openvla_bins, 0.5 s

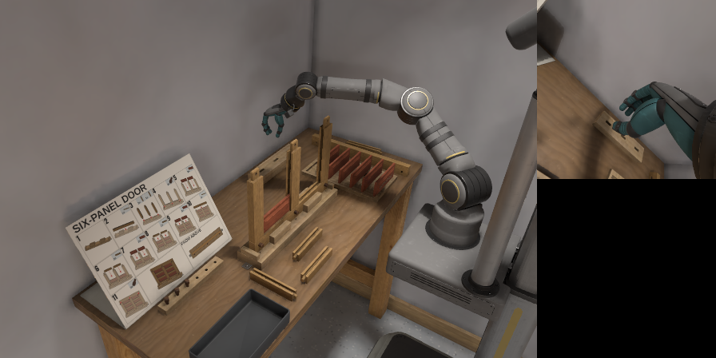R 15 -150 1509, -2 82 58, -82 -34 46, 21, tips 12 22 104, 18 56 105, 3 57 105. Base. Camera 979, 0 -83 -56

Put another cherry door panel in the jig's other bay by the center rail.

176 107 206 125 130 127 70 128 128 128 128 128 128 128 128 128 128 128 128
